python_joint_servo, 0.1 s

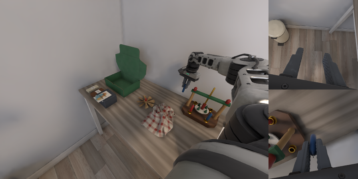R joints 82 79 -95 47 -82 80 -118, 357 -679 158, 0 0 -100, 100 -8 0, 13. L joints 114 74 -72 130 93 -98 -124, 380 279 432, 56 0 -83, 0 -100 0, 40. Torso joints 474. Base. Head -36 37. Camera 110 -51 561, 64 -47 -61, -59 -81 0
right.servo_j([1.439, 1.372, -1.664, 0.814, -1.432, 1.389, -2.063])
right.gripper.move(0.013)
left.servo_j([1.986, 1.296, -1.264, 2.274, 1.618, -1.705, -2.168])
left.gripper.move(0.040)
torso.move(0.474)
base.move(0.000, 0.000, 0.000)
head.move(-0.626, 0.650)

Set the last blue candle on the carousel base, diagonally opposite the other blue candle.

right.servo_j([1.405, 1.386, -1.658, 0.731, -1.408, 1.379, -2.328])
right.gripper.move(0.000)
head.move(-0.625, 0.650)
